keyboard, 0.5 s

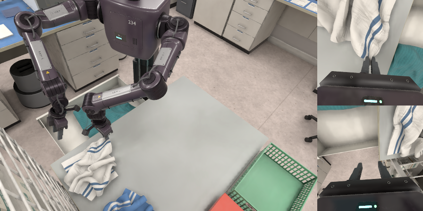R -442 918 505, -23 93 -29, 65 -7 -76, 47. L -217 982 529, 8 99 -7, -73 11 67, 6. Base. Camera 1816, 5 79 61, 100 -7 0

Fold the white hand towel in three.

R> d23 f34 s68 i1 l1 x4
